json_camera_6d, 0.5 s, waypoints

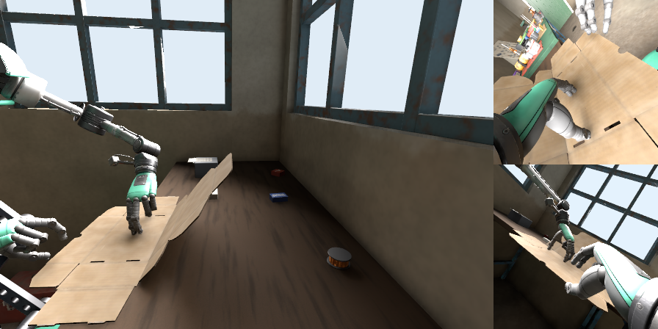R -449 184 556, 56 51 65, 57 -81 15, 40, tips 15 19 125, 24 74 125, 6 74 126, -10 40 66, -22 39 60. L -303 165 705, 10 96 25, -5 -25 97, 87, tips 15 4 124, 22 -99 125, 6 -97 125, -10 -40 66, -22 -39 60. Base. Camera 360, 2 -97 -25
{"right": {"position": [-0.449, 0.184, 0.556], "rotation": [-0.605, -0.283, 0.744, 0.566, -0.811, 0.151], "gripper": 0.040, "thumb": [0.015, 0.019, 0.125], "index": [0.024, 0.074, 0.125], "middle": [0.006, 0.074, 0.126], "ring": [-0.010, 0.040, 0.066], "little": [-0.022, 0.039, 0.060]}, "left": {"position": [-0.303, 0.165, 0.705], "rotation": [-0.994, 0.111, -0.027, -0.054, -0.248, 0.967], "gripper": 0.087, "thumb": [0.015, 0.004, 0.124], "index": [0.022, -0.099, 0.125], "middle": [0.006, -0.097, 0.125], "ring": [-0.010, -0.040, 0.066], "little": [-0.022, -0.039, 0.060]}, "base": [0.000, 0.000, 0.000]}

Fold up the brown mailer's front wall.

{"right": {"position": [-0.446, 0.211, 0.577], "rotation": [-0.628, -0.214, 0.748, 0.519, -0.831, 0.198], "gripper": 0.039, "thumb": [0.015, 0.019, 0.125], "index": [0.024, 0.074, 0.125], "middle": [0.006, 0.074, 0.126], "ring": [-0.010, 0.040, 0.065], "little": [-0.021, 0.039, 0.060]}, "left": {"position": [-0.302, 0.174, 0.711], "rotation": [-0.993, 0.112, -0.034, -0.063, -0.265, 0.962], "gripper": 0.071, "thumb": [0.016, 0.003, 0.125], "index": [0.021, -0.092, 0.127], "middle": [0.006, -0.097, 0.126], "ring": [-0.010, -0.040, 0.066], "little": [-0.021, -0.039, 0.060]}, "base": [0.000, 0.000, 0.000]}
